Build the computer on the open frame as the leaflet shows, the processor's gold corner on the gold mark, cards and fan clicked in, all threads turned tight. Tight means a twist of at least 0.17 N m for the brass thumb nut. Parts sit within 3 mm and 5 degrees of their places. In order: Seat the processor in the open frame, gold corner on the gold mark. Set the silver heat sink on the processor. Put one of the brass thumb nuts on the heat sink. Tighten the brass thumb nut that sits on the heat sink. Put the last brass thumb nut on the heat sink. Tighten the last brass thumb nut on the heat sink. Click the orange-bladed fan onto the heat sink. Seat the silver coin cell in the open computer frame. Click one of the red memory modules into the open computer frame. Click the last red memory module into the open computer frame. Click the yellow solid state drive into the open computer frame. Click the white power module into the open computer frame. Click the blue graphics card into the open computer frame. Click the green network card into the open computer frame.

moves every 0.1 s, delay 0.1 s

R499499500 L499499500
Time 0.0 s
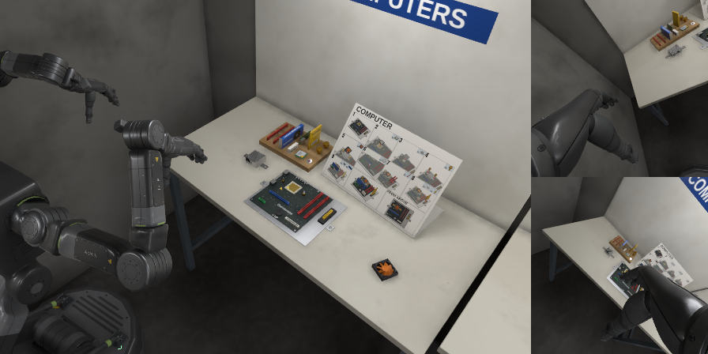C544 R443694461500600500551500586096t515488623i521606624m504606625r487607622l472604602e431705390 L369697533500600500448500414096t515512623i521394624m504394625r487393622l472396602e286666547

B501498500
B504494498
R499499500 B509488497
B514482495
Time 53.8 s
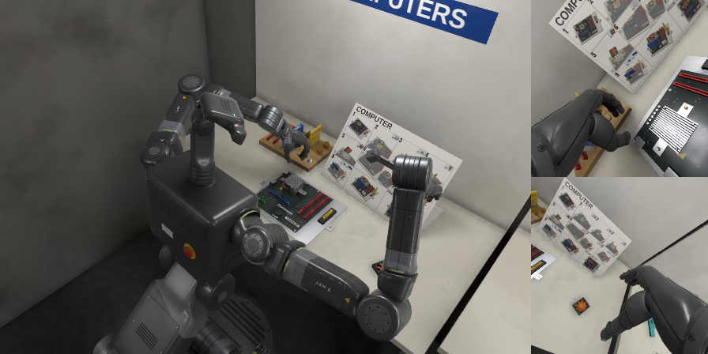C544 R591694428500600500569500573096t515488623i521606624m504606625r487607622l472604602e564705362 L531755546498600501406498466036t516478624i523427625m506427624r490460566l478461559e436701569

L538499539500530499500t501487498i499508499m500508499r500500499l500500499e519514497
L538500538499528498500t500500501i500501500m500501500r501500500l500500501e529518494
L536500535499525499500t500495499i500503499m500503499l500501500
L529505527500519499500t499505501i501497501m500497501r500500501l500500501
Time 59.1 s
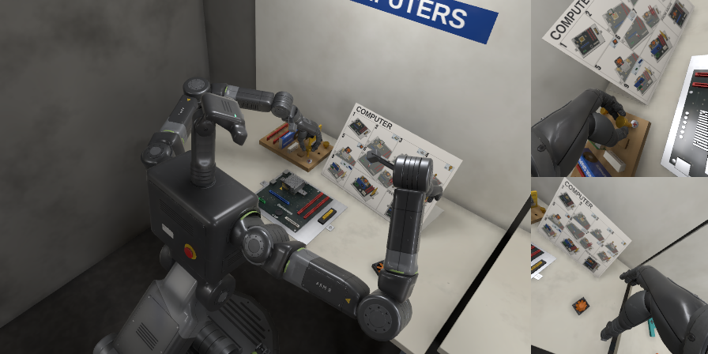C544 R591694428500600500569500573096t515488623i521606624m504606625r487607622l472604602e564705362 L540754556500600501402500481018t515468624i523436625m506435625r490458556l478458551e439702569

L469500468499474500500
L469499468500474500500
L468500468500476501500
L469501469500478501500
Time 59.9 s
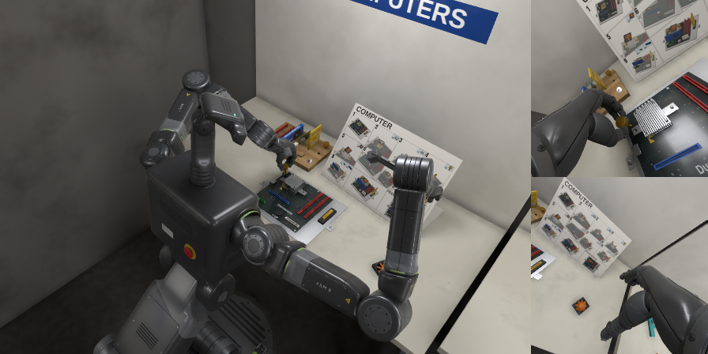C544 R591694428500600500569500573096t515488623i521606624m504606625r487607622l472604602e564705362 L519756532501600501430501429018t515468624i523436625m506435625r490458556l478458551e442695567

L499500500
hold
hold
hold
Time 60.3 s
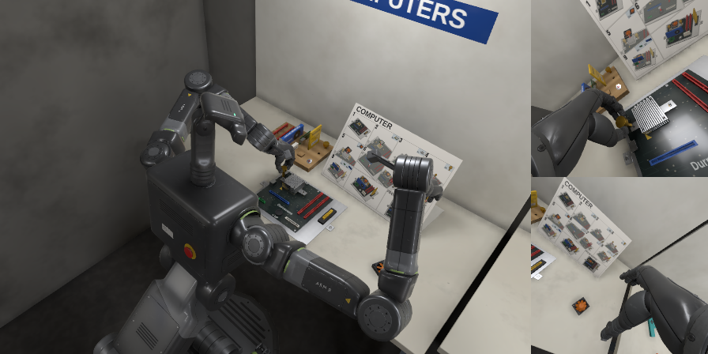C544 R591694428500600500569500573096t515488623i521606624m504606625r487607622l472604602e564705362 L518757531500600501431501427018t515468624i523436625m506435625r490458556l478458551e443695566

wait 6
L499500500
L500502500499500500500
L500503500m501506497r500499500
L499503501
L499503501
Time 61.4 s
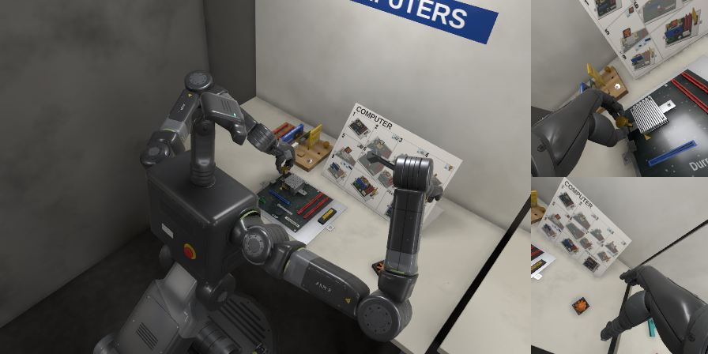C544 R591694428500600500569500573096t515488623i521606624m504606625r487607622l472604602e564705362 L518758531500600500431500427018t515468624i523436625m506435625r490458556l478458551e443696567

L499503500
L499502500
L499503500
L499505500
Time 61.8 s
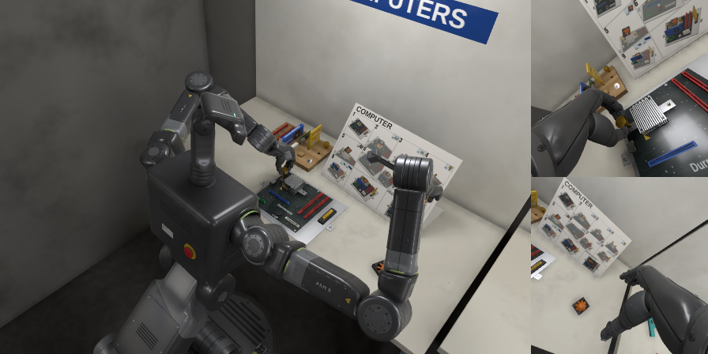C544 R591694428500600500569500573096t515488623i521606624m504606625r487607622l472604602e564705362 L518759531500600500431500427018t515469624i523436625m507435624r490457556l478458551e443696567

L499499501
L498499500
hold
L499500500
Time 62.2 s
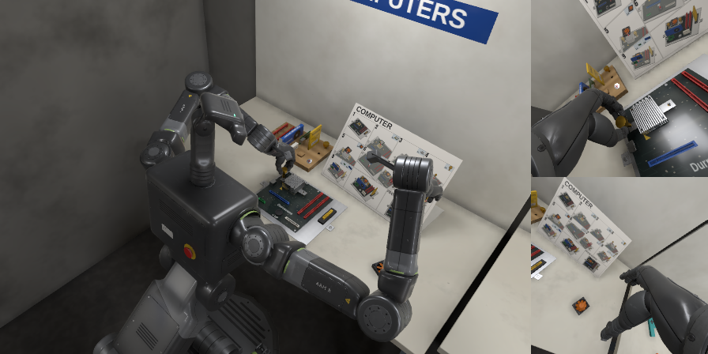C544 R591694428500600500569500573096t515488623i521606624m504606625r487607622l472604602e564705362 L518759531500600500431500427018t514469624i523436625m507435624r490457556l478458551e443697567

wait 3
L499499500
L499497500
L498496500
L498497501
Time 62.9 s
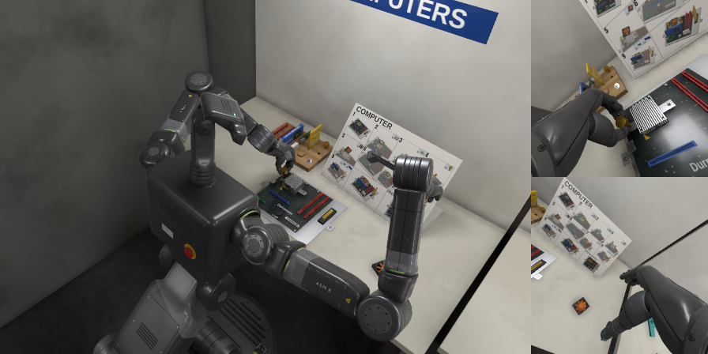C544 R591694428500600500569500573096t515488623i521606624m504606625r487607622l472604602e564705362 L518758531500600500431500427018t514469624i523436625m507435624r490457556l478458551e443697567

L498499501500499500500
L498501501
L499502500
L499503500
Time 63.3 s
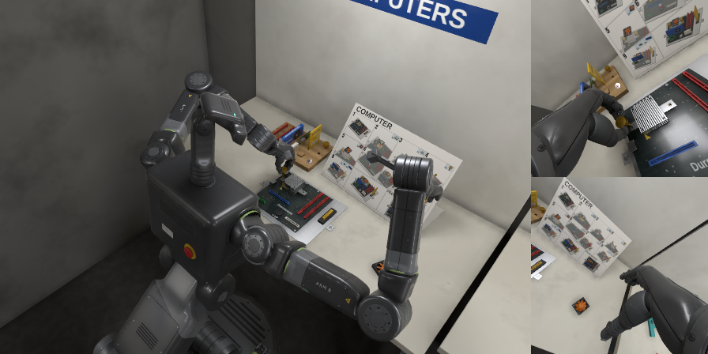C544 R591694428500600500569500573096t515488623i521606624m504606625r487607622l472604602e564705362 L518758532500600500432500427018t514469624i523436625m507435624r490457556l478458551e443696567

L499502500
L499503500t502487496i499505499m499505499
L499505500
L499499501
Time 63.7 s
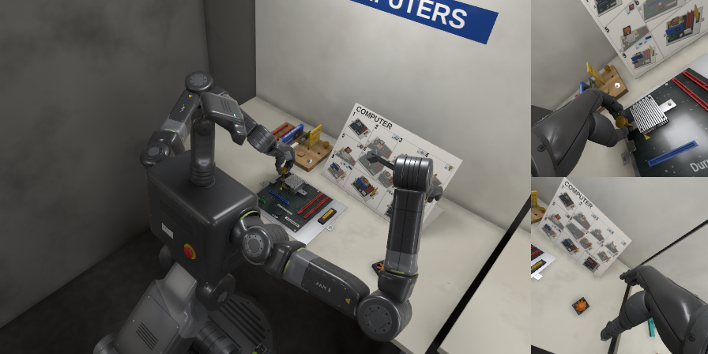C544 R591694428500600500569500573096t515488623i521606624m504606625r487607622l472604602e564705362 L518759531500600500432500427018t514468624i523436625m506435624r490457556l478458551e443697567

hold
hold
L499500500t501489496i499507498m500507497
hold
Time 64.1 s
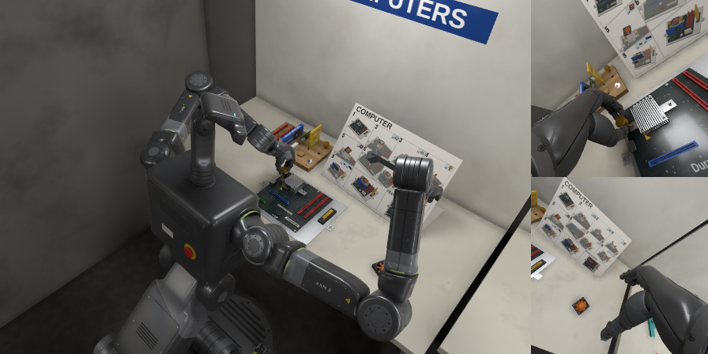C544 R591694428500600500569500573096t515488623i521606624m504606625r487607622l472604602e564705362 L518759532500600500432500427018t515468624i523435625m506434625r490457556l478458551e443697567

hold
hold
L499498500
L499497500
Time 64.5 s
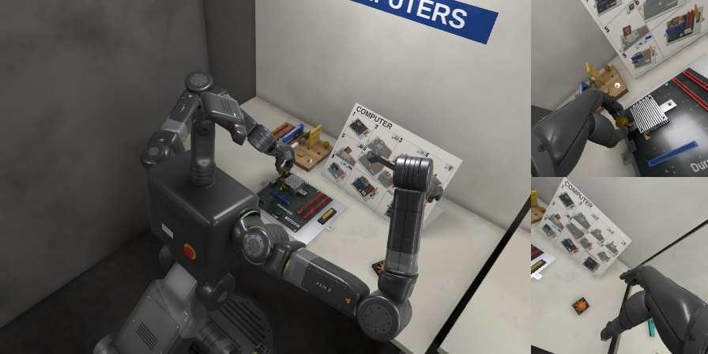C544 R591694428500600500569500573096t515488623i521606624m504606625r487607622l472604602e564705362 L518759532500600500432500427018t515468624i523436625m506435624r490457556l478458551e443697567

L499496499
L500497498501501500500
L501499498
L500501499
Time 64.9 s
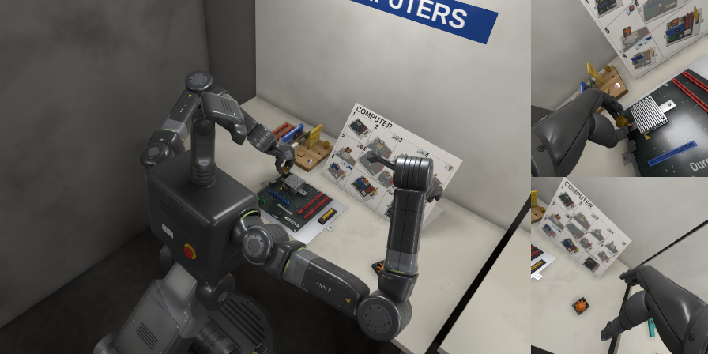C544 R591694428500600500569500573096t515488623i521606624m504606625r487607622l472604602e564705362 L518758531500600500431500427018t515468624i523436625m506435624r490457556l478458551e443696567

L499503500
L499503500
L499502500
L499502500
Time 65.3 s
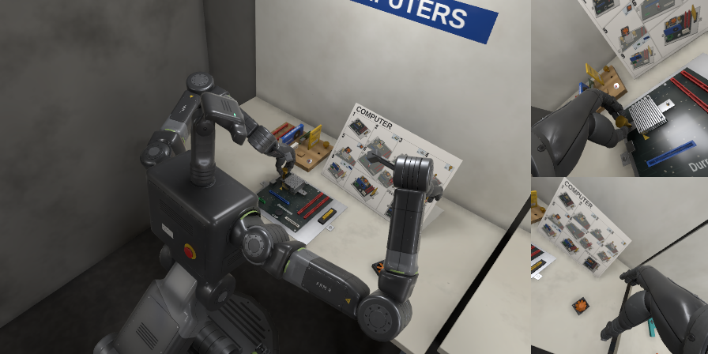C544 R591694428500600500569500573096t515488623i521606624m504606625r487607622l472604602e564705362 L518759531500600501431500427018t515468624i523436625m506435624r490457556l478458551e444697567

L499502500
L499503500
L499502500t500488497m500506499
L499502500
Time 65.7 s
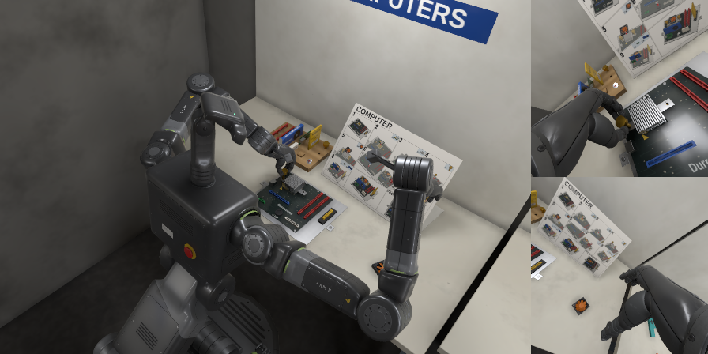C544 R591694428500600500569500573096t515488623i521606624m504606625r487607622l472604602e564705362 L518760531500600501431500427018t515469624i523436625m506435624r490457556l478458551e444698567

L500502500
hold
L499499500
hold
hold
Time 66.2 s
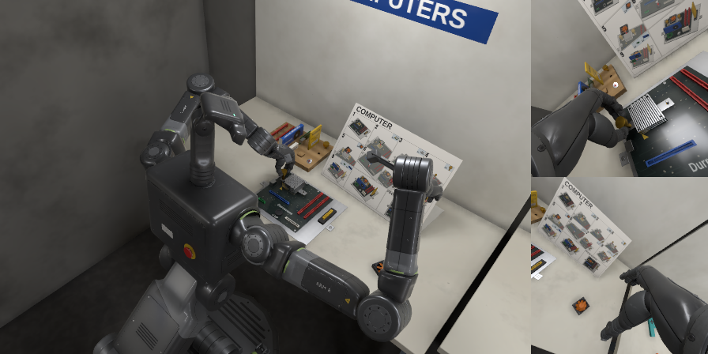C544 R591694428500600500569500573096t515488623i521606624m504606625r487607622l472604602e564705362 L518760531500600501431500427018t514469624i523437625m506436625r490457556l478458551e444698567

hold
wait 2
L500500500499521500500
L500500500499543500500
L499500501499552500500t503487496i500503499e455506511
